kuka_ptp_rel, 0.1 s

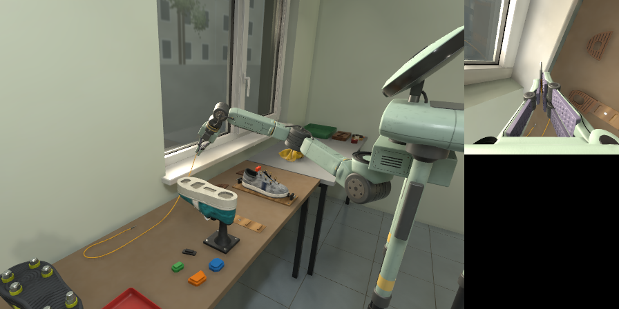R joints 31 101 -78 63 -103 79 102, 982 16 1009, 53 1 -85, -79 -36 -49, 2. Torso joints 621. Base. Camera 147 971 1439, 52 -78 -33, -82 -57 3

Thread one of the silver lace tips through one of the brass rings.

PTP_REL {A1 0.04, A2 0.06, A3 0.01, A4 0.17, A5 -0.01, A6 0.05, A7 0.12}
GRIP(0.0)
SET_base({forward 0.4, left -1.6, turn_left -0.02})
